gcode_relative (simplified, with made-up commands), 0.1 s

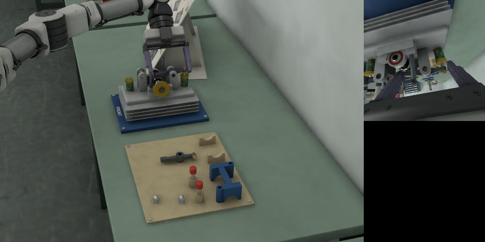R 818 146 972, -24 -66 -71, 94 -35 0, 98. Base. Camera 82 -1001 1695, 47 69 -55, 83 -56 -1

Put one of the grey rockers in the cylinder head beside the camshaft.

G91 G1 X0.0 Y0.0 Z0.0 A0.0 B0.0 C0.0 S105.2
